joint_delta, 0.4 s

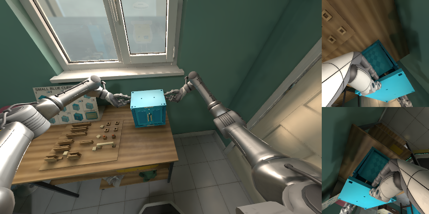R joints 52 28 -16 62 89 -89 116, 766 -119 220, 2 100 0, -4 0 -100, 1, tips 16 38 134, 17 62 137, 7 48 68, -12 47 60. L joints 65 45 -60 61 129 -67 106, 761 141 220, 2 -100 -1, 4 -1 100, 1, tips 17 -38 134, 17 -62 136, 7 -48 67, -11 -47 60. Torso joints 751. Base. Head -7 42. Camera 141 -9 695, 73 -9 -68, -12 -99 0

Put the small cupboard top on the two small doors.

R500508505488505492486509t499495500i499506499m500500502r501498506 L496506507490502486489508t499506500i499494499m500501505r500503506 B500500500
